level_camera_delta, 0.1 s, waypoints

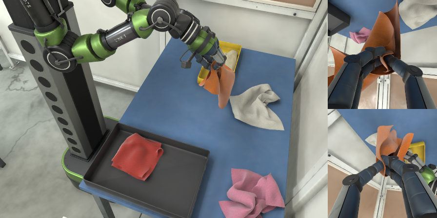R 158 528 639, 48 85 21, -71 24 66, 0, tips 0 -5 145, 12 3 147, -12 5 148. L 212 663 769, 40 64 -65, 85 -1 52, 0, tips 0 7 146, 12 -3 146, -12 -4 148. Base. Camera 892, 0 75 66, 100 0 0

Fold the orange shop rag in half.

R494525499510507498501t500523487i500482490m500480489 L503465515513513505500t500476487i500516492m500520489 B500500500
